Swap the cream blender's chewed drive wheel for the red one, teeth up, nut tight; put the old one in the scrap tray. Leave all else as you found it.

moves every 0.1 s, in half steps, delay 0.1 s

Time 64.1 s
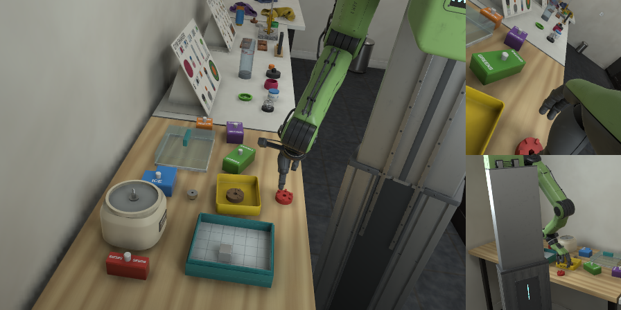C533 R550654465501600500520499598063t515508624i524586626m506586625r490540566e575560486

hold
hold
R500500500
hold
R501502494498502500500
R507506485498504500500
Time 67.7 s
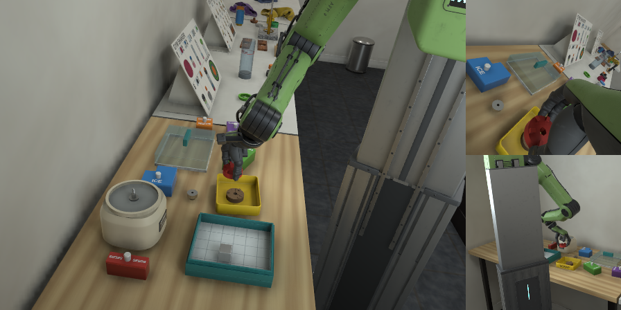C533 R510635443503600503469498595043t515519624i523576625m506577625r490542556e549565481

R404482459502472502500
R404484459500472502500
R404486459500472502500
R404490459500472502500
R404492459500472502500
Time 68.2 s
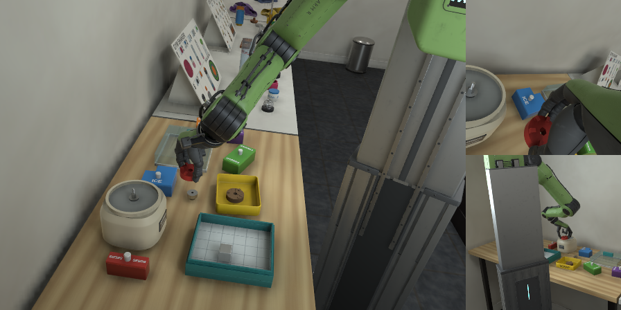C533 R484631432500600505445496583043t515519624i523576625m506577625r490542556e533566474

R406494460500474500500
R412496464500476500500
R425498469500480500500
R444502477498484500500
R460504484498488500500
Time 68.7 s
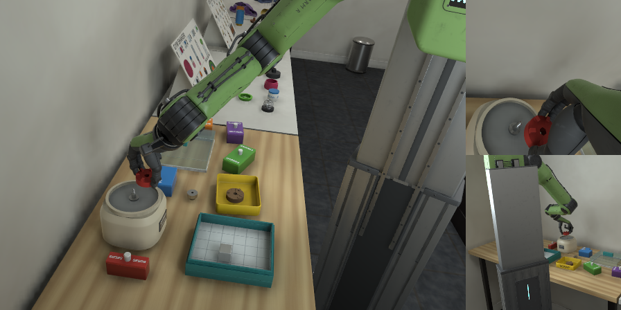C533 R462631423500600505428496570043t515519624i523576625m506577625r490542556e521566464

R471506489498490500500
R479504492
hold
hold
hold
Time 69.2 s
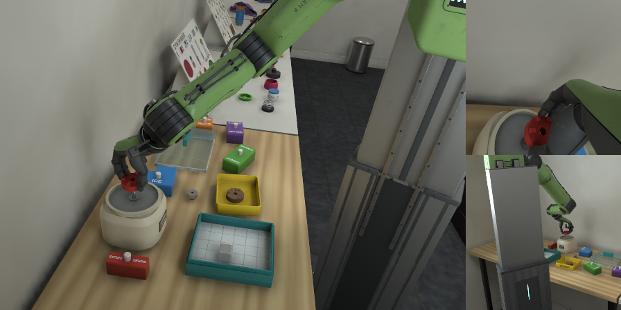C533 R456632420500600504425497566043t515519624i523576625m506577625r490542556e518566460

hold
R502504500496500502500
R502510498
R502516498496502500500
R500518498498502498500
R500516498498500498500
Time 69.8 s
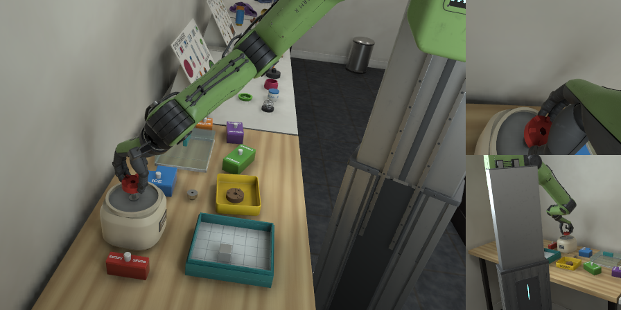C533 R456634420499600502425498566043t515519624i523576625m506577625r490542556e519566460

R500516500
R500514500498500498500
R500512500
R500512500
R500512500
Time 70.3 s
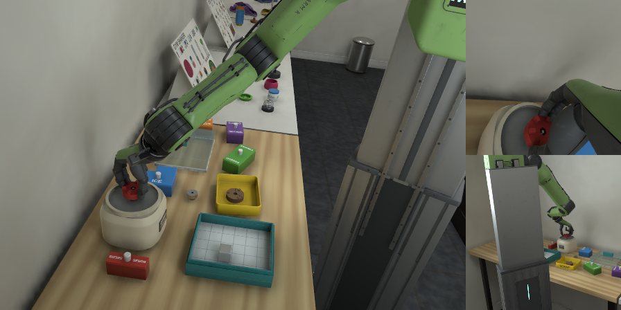C533 R456638420501600500425500566043t515519624i523576625m506577625r490542556e520568459

R500512500498500498500
R500510500
hold
hold
hold
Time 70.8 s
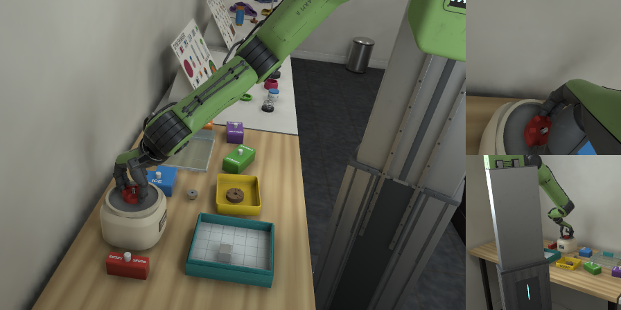C533 R456641420501600499425502566042t515519624i523576625m506577625r490542556e520568458

Rt501510498i500496499m500495499
Rt499500500i500499500m500499500
Rt500498500i500502500m500501500
Rt500498500i500503500m500503500
Rt500497500i500504500m500504500
Rt500494500i500505500m500506500r500499502
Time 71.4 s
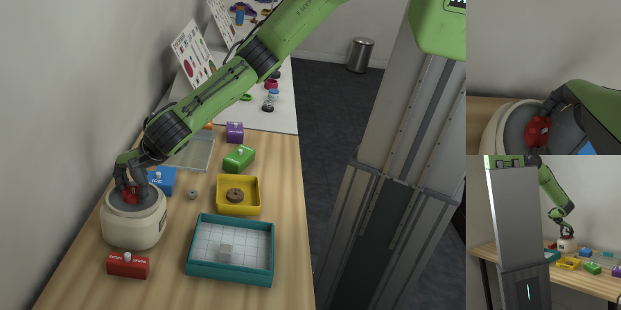C533 R456641420501600499425502566048t515516624i524579625m506579625r490542556e520568458

Ri500503500m500503500r500499505
Ri500502500r500499506
Rr500499506
Rr500499505
R500496498r500499504
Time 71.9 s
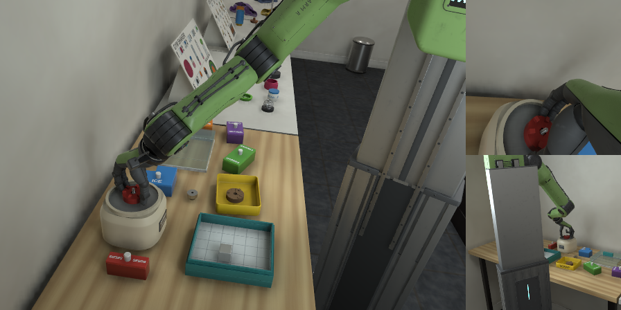C533 R456641420501600499425502566057t515511624i524583625m506583625r490541563e520568458

R502488498502500500500
R502480500502500502500
R502476500502500504500
R507470505502502504500t500505500i500495500m500495500
R515462515505506506500
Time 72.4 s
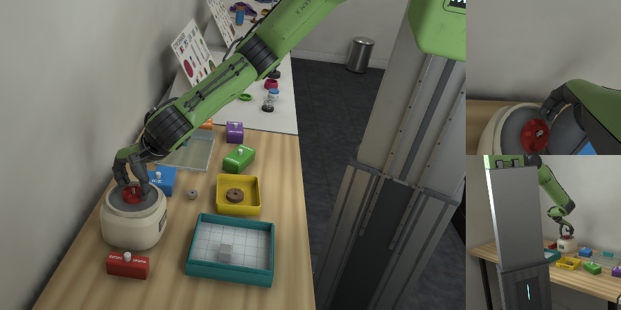C533 R456636420500600500425500566057t515511624i524583625m506583625r490540566e520567459

R533470535507512505500t500502500i500499500m500499500
R555486557507518505500t500507500i500497500m500498500r500500499
R569504574506522503500t500501500i500499500r500500501
R571516578506524503500t500506500i500496500m500496500r500500499
R569528574506524501500t500498500i500500501m500499500r500500501
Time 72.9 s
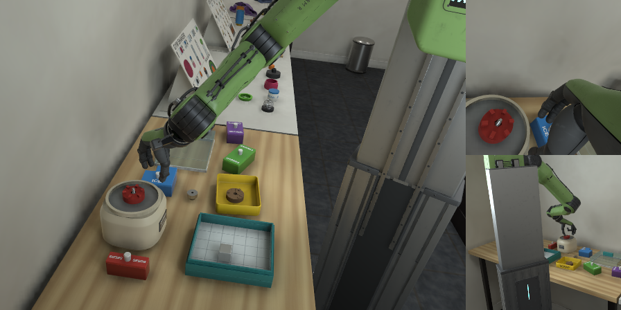C533 R468632434496600506436492576046t515517624i524578625m506578625r490540566e523563470

R567538572504524500500i500501500
R562552567502526498500i500501500m500501500
R556566559500526498500t500499500
R542570546498524498500
R529568529496522498500
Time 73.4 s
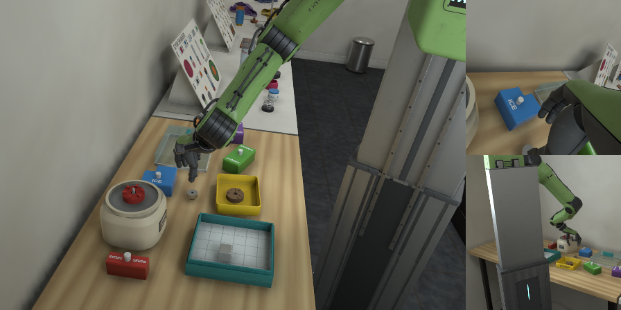C533 R485645452498600509455491589047t515516624i524578626m506577625r490540566e533563478

R515558515496518498500
R507546507496512500500
R502530502496508500500
hold
R500502500
